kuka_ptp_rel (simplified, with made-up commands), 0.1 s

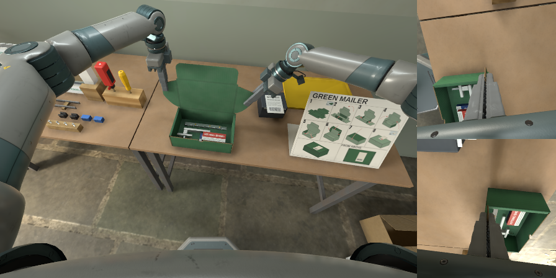R joints 77 39 -92 80 105 -57 -47, 701 -165 157, 6 50 -86, -98 18 3, 2. L joints 81 21 -85 61 83 -88 -58, 754 179 191, -3 1 -100, 99 -12 -3, 2. Torso joints 805. Base. Head 0 56. Camera 129 -1 738, 55 0 -83, 0 -100 0

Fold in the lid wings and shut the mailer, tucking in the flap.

R: PTP_REL {A1 0.74, A2 1.01, A3 -1.65, A4 4.13, A5 -5.43, A6 2.73, A7 11.14}
R: GRIP(0.0)
L: PTP_REL {A1 -0.30, A2 0.78, A3 0.41, A4 1.95, A5 -0.41, A6 -0.12, A7 6.78}
L: GRIP(0.0)
